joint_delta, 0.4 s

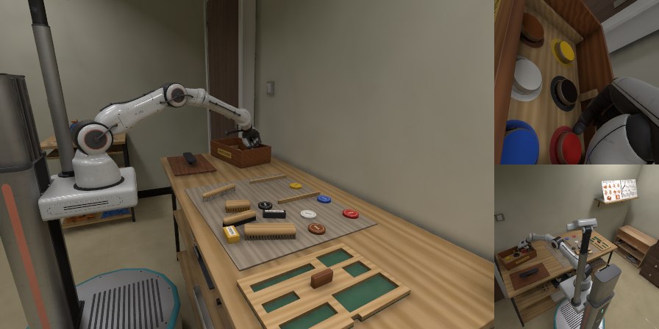R joints -17 59 53 22 38 -89, 868 306 42, 33 -14 -93, 38 92 0, 33, tips 21 29 177, 22 103 178, 9 64 89, -14 60 80, -31 59 72. Torso joints 478. Base. Camera 203 -1056 440, 40 87 -29, 91 -41 1

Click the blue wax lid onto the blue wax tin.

R500498497495505503503t500496500i500504500m500498515r500497511l500498507 B500500500
